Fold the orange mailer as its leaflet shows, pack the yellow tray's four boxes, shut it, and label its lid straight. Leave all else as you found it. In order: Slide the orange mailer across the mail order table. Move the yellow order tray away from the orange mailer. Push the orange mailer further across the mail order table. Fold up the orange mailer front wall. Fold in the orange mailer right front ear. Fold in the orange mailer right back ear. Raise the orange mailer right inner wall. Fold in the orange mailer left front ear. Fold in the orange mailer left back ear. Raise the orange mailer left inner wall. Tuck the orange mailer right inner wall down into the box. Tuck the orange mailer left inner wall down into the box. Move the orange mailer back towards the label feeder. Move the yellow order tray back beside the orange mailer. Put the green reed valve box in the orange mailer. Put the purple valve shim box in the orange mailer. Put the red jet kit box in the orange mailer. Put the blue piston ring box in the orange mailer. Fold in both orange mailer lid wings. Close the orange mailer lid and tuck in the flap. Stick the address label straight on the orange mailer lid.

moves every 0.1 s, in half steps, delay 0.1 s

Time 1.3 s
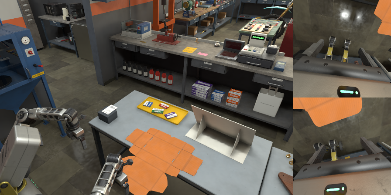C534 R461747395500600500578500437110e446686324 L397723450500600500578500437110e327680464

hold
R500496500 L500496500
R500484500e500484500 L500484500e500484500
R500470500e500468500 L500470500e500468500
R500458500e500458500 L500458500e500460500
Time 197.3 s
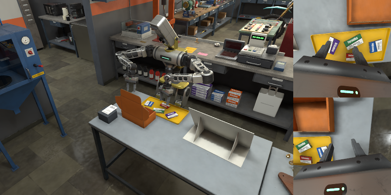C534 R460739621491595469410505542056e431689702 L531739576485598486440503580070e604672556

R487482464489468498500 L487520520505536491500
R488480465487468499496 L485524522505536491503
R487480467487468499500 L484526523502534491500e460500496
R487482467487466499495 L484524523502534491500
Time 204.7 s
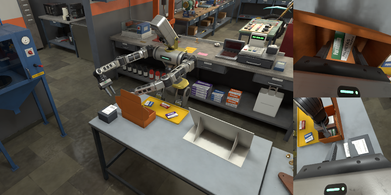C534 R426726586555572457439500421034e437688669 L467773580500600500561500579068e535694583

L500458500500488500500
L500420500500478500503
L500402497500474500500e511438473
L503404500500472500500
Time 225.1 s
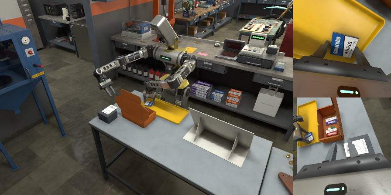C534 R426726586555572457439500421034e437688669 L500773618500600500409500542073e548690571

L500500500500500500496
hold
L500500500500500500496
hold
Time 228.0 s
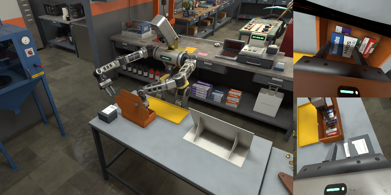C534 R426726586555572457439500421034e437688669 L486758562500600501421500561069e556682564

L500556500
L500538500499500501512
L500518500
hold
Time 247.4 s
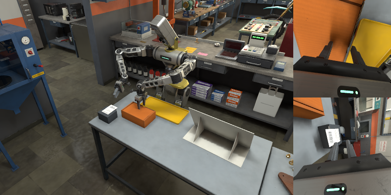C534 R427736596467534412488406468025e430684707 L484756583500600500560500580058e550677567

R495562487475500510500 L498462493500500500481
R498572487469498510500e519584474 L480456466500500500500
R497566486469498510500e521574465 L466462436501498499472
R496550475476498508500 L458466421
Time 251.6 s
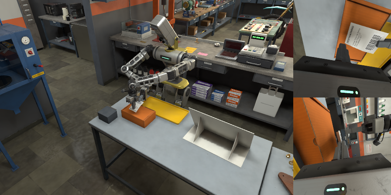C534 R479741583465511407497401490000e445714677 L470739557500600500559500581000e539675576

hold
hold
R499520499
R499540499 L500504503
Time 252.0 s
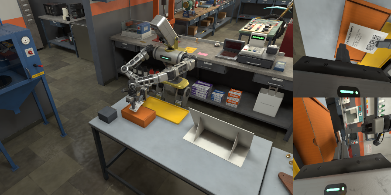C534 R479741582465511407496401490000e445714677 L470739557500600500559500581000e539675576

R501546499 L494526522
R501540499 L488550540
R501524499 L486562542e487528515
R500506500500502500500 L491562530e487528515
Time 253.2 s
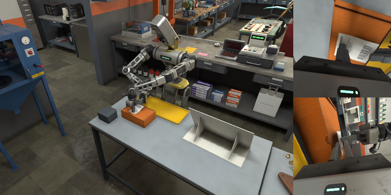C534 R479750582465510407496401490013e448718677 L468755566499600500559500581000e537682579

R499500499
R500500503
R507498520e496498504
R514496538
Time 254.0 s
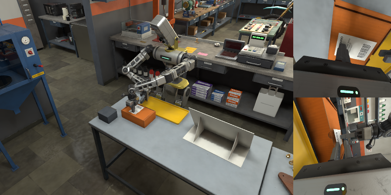C534 R483749592464511407496401489013e447719682 L468755566500600500559501581000e536683579

R513536495531500487500e499492483
R513534495529500489500
R504526493520500493500
R495516490
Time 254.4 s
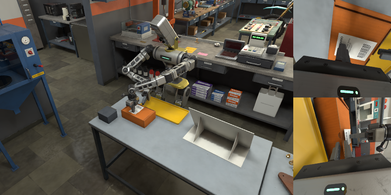C534 R486754592466530411489405472013e447718679 L468755566500600500559500581000e536682579

hold
hold
hold
hold
hold
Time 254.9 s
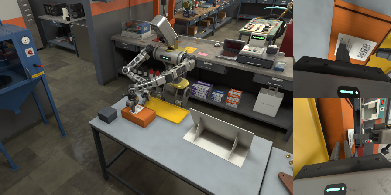C534 R486757591466536413487407466013e447718679 L468755566500600500559501581000e536682579

R497502497
hold
hold
R499500499
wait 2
L506512505
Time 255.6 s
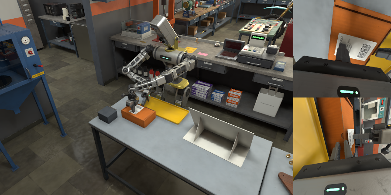C534 R485757591466536413487407466013e447718679 L468755566500600500559501581000e536682579

L512512514
L521514527
R499502499500500500500 L529514540
L532514545
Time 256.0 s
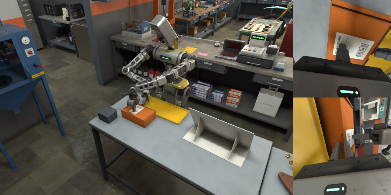C534 R486757591467536413487407466013e447718679 L470755569498600498559502581000e539681576

L533514547
L533514547e518490484
L535512545
L533512547
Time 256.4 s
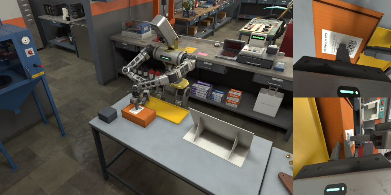C534 R486757591467536413487407466013e447718679 L475755577498600498559503581000e544678572

L532508542
L521492527
L509476511
R499500499 L500474500
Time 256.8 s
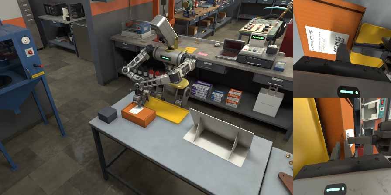C534 R485757591466536413487407466013e447718679 L480754583499600499559501581000e547676569

L500490500
hold
hold
R483488533 L518466489500500500510
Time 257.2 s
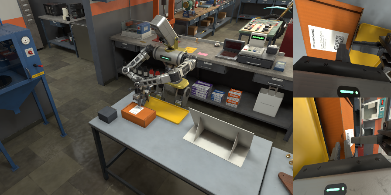C534 R485757591467536413487407466013e447718679 L480752583500600500559500581000e548675569

R463474564500500500507 L540436474500500500518e543452474
R445466569 L561442463
R429464560500500500520e456442584 L576466458501500499514
R420464555e462432590 L581480452
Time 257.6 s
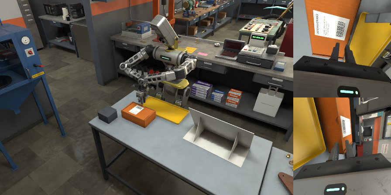C534 R476751603467536413487407466033e440713690 L490741577500600500559500581030e556668564

R417466552500500500519e471430598 L581482452500500500514
R416468553e483430598 L583482454
R422470550 L584482452499500499514
R453482530 L584482452
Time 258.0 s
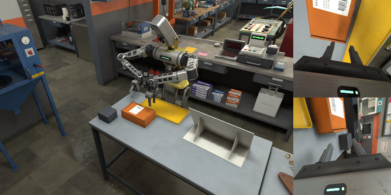C534 R460745613467536413487407466060e434697711 L506738568499600500559501581046e576664557

R485494511 L577484457501500499500
L547490472
hold
hold
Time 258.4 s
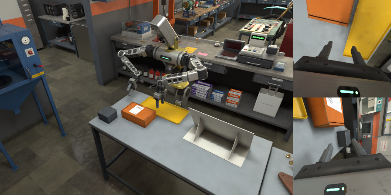C534 R454742617467536413487407466060e434692719 L522734559499600500559500581060e592663556

hold
hold
hold
hold
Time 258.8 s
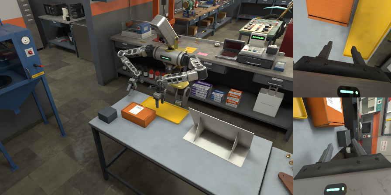C534 R454742617467536413487407466060e434692719 L521734559500600500559500581060e592663556

hold
hold
hold
hold
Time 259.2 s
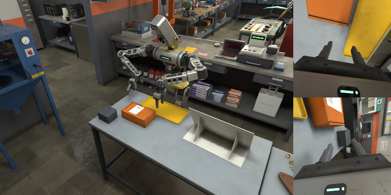C534 R454742617467536413487407466060e434692719 L521734559500600500559500581060e592663556

hold
hold
hold
hold
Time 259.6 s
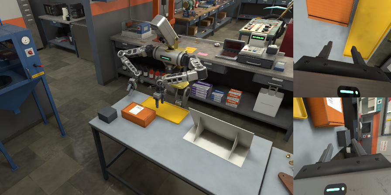C534 R454742617467536413487407466060e434692719 L521734559500600500559500581060e592663556

done
